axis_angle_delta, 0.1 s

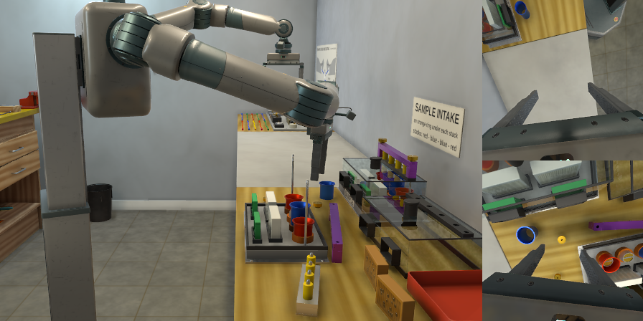R 641 -171 114, -5 2 -100, -70 -72 2, 90. L 750 276 327, 0 0 -100, -89 46 0, 128. Base. Camera -164 -1388 483, 39 89 -22, 92 -40 0

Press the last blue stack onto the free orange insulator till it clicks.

right position: 6.5 5.1 -1.6; rotation: -0.12 -0.32 -0.94 7.2
left position: 0.0 0.0 0.0; rotation: -0.89 0.44 -0.05 0.1
base: 0.0 0.0 0.0
